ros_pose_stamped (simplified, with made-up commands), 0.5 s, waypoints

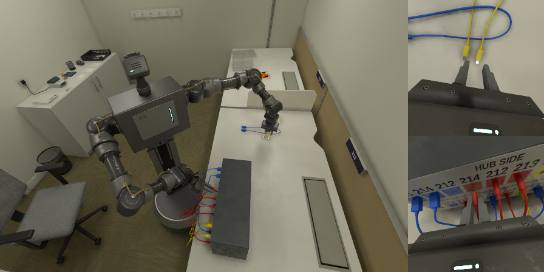R 432 111 137, 48 54 -69, 74 -67 0, 11. L 249 741 76, -13 20 -97, 85 53 0, 31. Base. Camera 925 -137 1127, -63 31 -71, 52 85 -9
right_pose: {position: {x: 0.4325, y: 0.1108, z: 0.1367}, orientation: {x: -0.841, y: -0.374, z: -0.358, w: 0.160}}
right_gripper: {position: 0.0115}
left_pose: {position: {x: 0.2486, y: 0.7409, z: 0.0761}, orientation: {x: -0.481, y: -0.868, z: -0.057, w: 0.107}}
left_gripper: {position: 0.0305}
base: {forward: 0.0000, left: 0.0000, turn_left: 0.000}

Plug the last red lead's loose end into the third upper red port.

right_pose: {position: {x: 0.4465, y: 0.1263, z: 0.1374}, orientation: {x: -0.842, y: -0.372, z: -0.356, w: 0.162}}
right_gripper: {position: 0.0002}
left_pose: {position: {x: 0.2487, y: 0.7411, z: 0.0759}, orientation: {x: -0.481, y: -0.868, z: -0.057, w: 0.106}}
base: {forward: -0.0001, left: 0.0000, turn_left: -0.001}
